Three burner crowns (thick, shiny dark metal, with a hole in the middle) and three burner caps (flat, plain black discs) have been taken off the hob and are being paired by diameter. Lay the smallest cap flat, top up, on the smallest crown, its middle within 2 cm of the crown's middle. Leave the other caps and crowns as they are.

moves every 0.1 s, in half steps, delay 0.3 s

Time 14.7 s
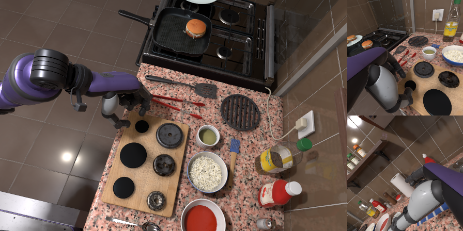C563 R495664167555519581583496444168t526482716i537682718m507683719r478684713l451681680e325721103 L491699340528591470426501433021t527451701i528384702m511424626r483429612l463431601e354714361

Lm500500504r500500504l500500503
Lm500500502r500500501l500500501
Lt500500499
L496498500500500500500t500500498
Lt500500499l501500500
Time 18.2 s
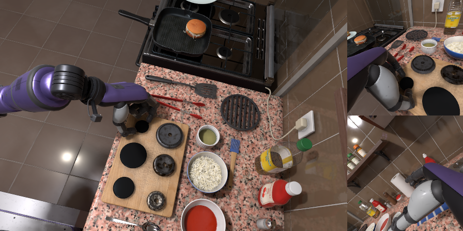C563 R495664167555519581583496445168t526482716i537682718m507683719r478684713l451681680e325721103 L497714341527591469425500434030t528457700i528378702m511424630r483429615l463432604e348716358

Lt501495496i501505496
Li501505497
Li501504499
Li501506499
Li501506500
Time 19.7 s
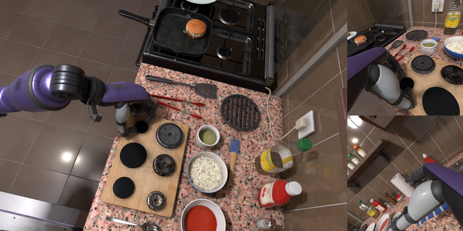C563 R495664167555519581583496445168t526482716i537682718m507683719r478684713l451681680e325721103 L497714341528591469425500434023t529454697i529385699m511425620r483429608l463430597e348716358

L498470498m500499496r500499496l500499496
L498478498m500498497r500498497l500499497
L498492500
Lm500498498r499497498l500499499
hold
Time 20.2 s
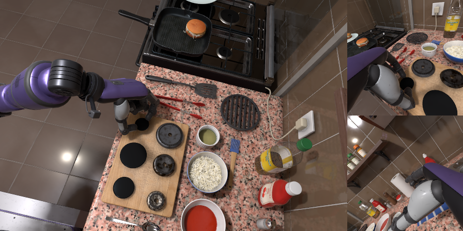C563 R495664167555519581583496445168t526482716i537682718m507683719r478684713l451681680e325721103 L497708341528591469425501434024t529454697i529384699m511424612r483428600l462428591e352715359

hold
hold
hold
L496496500
hold
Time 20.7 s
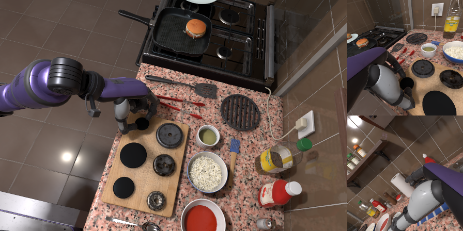C563 R495664167555519581583496445168t526482716i537682718m507683719r478684713l451681680e325721103 L497707341528591469425500434025t529454697i529384699m511421610r482425598l461427589e353715360

hold
hold
L500490486
L502480466
L506474445
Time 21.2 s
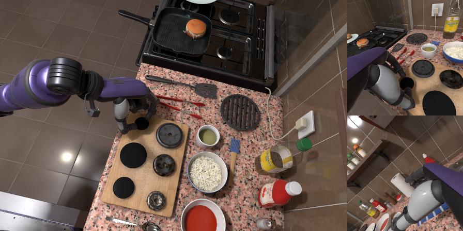C563 R495664167555519581583496445168t526482716i537682718m507683719r478684713l451681680e325721103 L497707341528591469425500434025t529454697i529384699m511421609r482425598l461427589e353715360

L510474430500500500500
L513480420e573502467
L512484412e572502461
L514490410498502500500e567504454
L514494410e562506448
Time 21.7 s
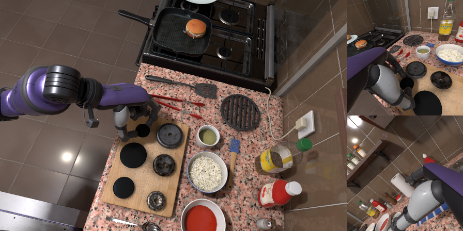C563 R495664167555519581583496444168t526482716i537682718m507683719r478684713l451681680e325721103 L498702330528591469426501433025t529454697i529384699m511421609r482425598l461427589e361716355

L514498410496502500500e556506445
L514502410e550504442
L514508412e542504443
L513512418498502500500e534504446
L512514428e525504453
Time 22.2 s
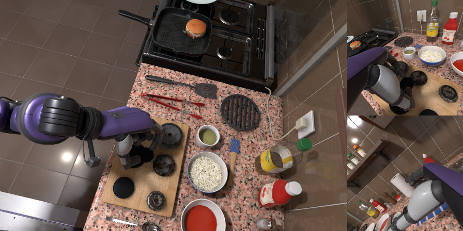C563 R495664167555519581583496444168t526482716i537682718m507683719r478684713l451681680e325721103 L503700306529591470427501432025t529454697i529384699m511421609r482425598l461427589e374718343

L509516441496502498500e516502462
L507516457
L505514471
L501506488
hold
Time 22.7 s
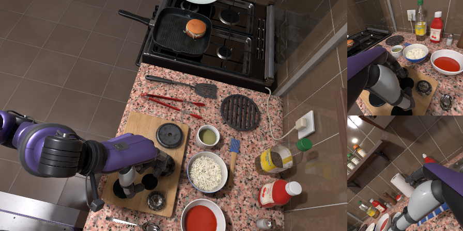C563 R495664167555519581583496444168t526482716i537682718m507683719r478684713l451681680e325720103 L507704285529591470427501432025t529454697i529384699m511421609r482425598l461427589e380719331

hold
hold
L498498500
L500498496
L501498494
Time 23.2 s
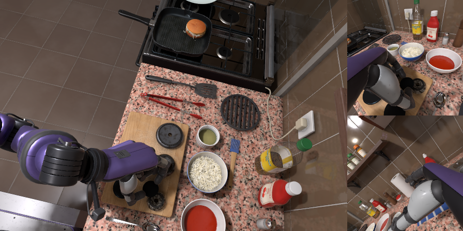C563 R495664167555519581583496445168t526482716i537682718m507683719r478684713l451681680e325720103 L508706281529590469426500432025t529454697i529384699m511421609r482425598l461427589e380720329

L503498492
L503498492
L503498492
L503498494
L503498494
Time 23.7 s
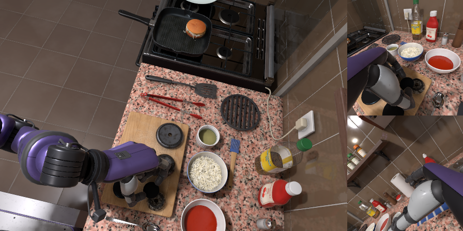C563 R495664167555519581583496445168t526482716i537682718m507683719r478684713l451681680e325720103 L508706279529590469426500432025t529454697i529384699m511421609r482425598l461427589e380720328

L503498492
L503498492e524494501
L503498492e530490513
L503498492e525492505
L503498492
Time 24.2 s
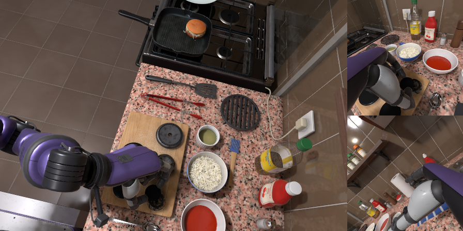C563 R495664167555519581583496445168t526482716i537682718m507683719r478684713l451681680e325720103 L510706277529590469426500432025t529454697i529384699m511421609r482425598l461427589e382720326

L503498492
L503498492
L503500492e522492501
L503500492e525490511
L501500494e521492506
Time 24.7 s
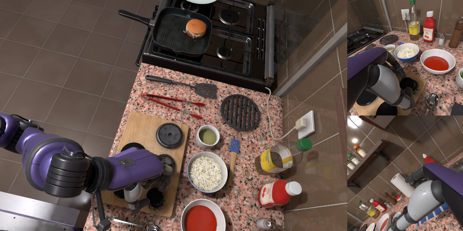C563 R495664167555519581583496445168t526482716i537682718m507683719r478684713l451681680e325721103 L511706275529590469426500432025t529454697i529384699m511421609r482425598l461427589e385719327

L502502496
L500504498
L498504498
L498504500
L498504500
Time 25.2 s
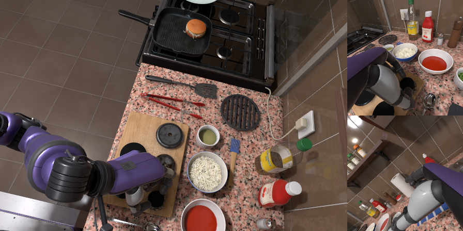C563 R495664167555519581583496445168t526482716i537682718m507683719r478684713l451681680e325721103 L513707273529590469427500432025t529454697i529384699m511421609r482425598l461427589e387718329

L498506500
L498506500
L496504500
L496504500
L498506500
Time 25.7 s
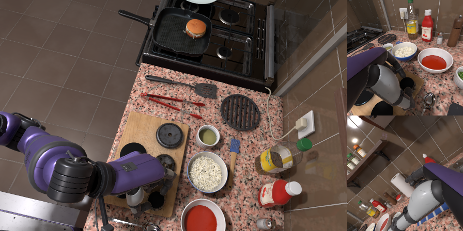C563 R495664167555519581583496445168t526482716i537682718m507683719r478684713l451681680e325721103 L513709272529590469426500432025t529454697i529384699m511421609r482425598l461427589e386718329

R498498500 L498498500
hold
L498498500
hold
hold
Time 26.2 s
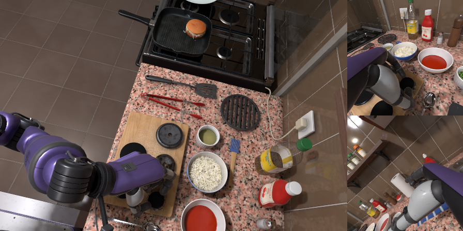C563 R495664167555519581583496445168t526482716i537682718m507683719r478684713l451681680e325721103 L513710272529590469426500432025t529454697i529384699m511421609r482425598l461427589e385718329

hold
hold
Lt501490497i501511496
Lt500497499i500504499
Lt500501500i500499500l500500501
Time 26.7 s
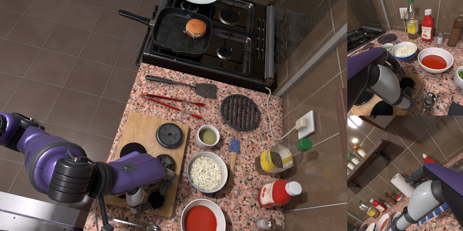C563 R495664167555519581583496445168t526482716i537682718m507683719r478684713l451681680e325721103 L513710272529590469426500432025t529454697i529384699m511421609r482425598l461427589e385718329

Lt499502500i500498500l500500501
Lt500504500i500496500l501500500
Lt499505503i499494502m500501504r500501503l501501502
Lt499502501i499496502m500501510r501505506l502503505
Lm500501510r500503511l502504510
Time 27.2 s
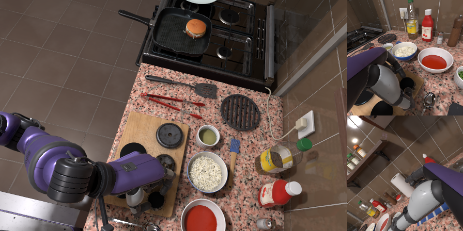C563 R495664167555519581583496445168t526482716i537682718m507683719r478684713l451681680e325721103 L513710272529590469426500432026t529455697i529384699m511421609r482425598l460427589e385718329

Lt500500499m500500511r500502507l501502505
L498492500t500499500i500501500m500501510r500501504l502503506
L498484500t500499501m500501509r500500504l501502505
L496470502r500500504
L495460505t499501504i498496507r500500504
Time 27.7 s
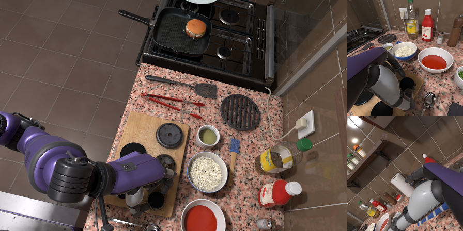C563 R495664167555519581583496445168t526482716i537682718m507683719r478684713l451681680e325721103 L513710272529590469426500432031t528458698i528378701m511423621r483429608l462431598e385718329

L491446509t499508515i499493516r500500504l501499502
L486436514t501519518i499487515e553480490
L480424520t501524513i500478510e558476495
L477422525t500520504i500478503e558476495
L480438520t499514500i500484501
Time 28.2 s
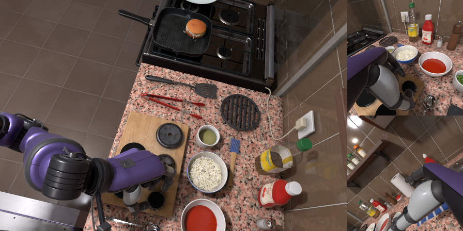C563 R495664167555519581583496445168t526482716i537682718m507683719r478684713l451681680e325721103 L512701273530590468427500432034t527460704i526374709m511424629r483430613l463432603e390717327

L486460516t500507500
L489466513t499504500e524494461
L487468512e505508405
L485466512t499500500e495512368
L485472510e493504370
